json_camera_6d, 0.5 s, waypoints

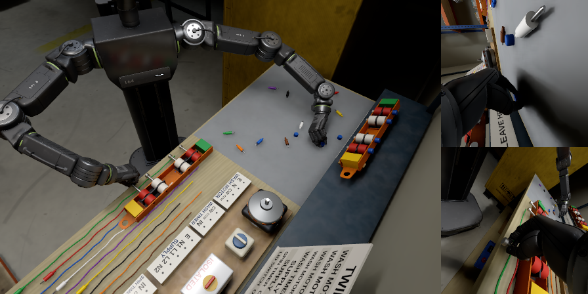R -312 124 983, 6 66 75, 68 -58 45, 3, tips 12 30 104, 20 45 106, 5 47 106, -9 36 47, -18 35 43. L 405 -14 1122, 44 89 13, 81 -46 36, 5, tips 13 -27 104, 13 -53 105, 5 -37 59, -8 -34 52, -17 -33 48. Base. Camera 1748, 1 -61 -79
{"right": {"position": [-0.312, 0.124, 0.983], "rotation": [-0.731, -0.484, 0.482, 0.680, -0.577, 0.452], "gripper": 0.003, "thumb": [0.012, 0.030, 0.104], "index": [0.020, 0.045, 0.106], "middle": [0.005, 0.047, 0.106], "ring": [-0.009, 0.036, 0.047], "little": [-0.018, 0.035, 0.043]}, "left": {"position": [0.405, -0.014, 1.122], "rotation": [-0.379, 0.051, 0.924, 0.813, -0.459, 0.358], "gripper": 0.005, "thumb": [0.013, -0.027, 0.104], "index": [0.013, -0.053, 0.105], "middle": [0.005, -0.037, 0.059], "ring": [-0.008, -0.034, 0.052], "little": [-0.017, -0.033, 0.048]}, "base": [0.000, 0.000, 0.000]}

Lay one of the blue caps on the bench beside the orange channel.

{"right": {"position": [-0.289, 0.139, 0.972], "rotation": [-0.731, -0.484, 0.482, 0.680, -0.577, 0.452], "gripper": 0.000, "thumb": [0.014, 0.037, 0.102], "index": [0.019, 0.042, 0.105], "middle": [0.005, 0.043, 0.104], "ring": [-0.009, 0.036, 0.047], "little": [-0.018, 0.035, 0.043]}, "left": {"position": [0.366, -0.031, 1.090], "rotation": [-0.490, -0.101, 0.866, 0.793, -0.465, 0.394], "gripper": 0.000, "thumb": [0.013, -0.032, 0.103], "index": [0.014, -0.049, 0.103], "middle": [0.005, -0.037, 0.056], "ring": [-0.008, -0.034, 0.051], "little": [-0.017, -0.034, 0.046]}, "base": [0.000, 0.000, 0.000]}
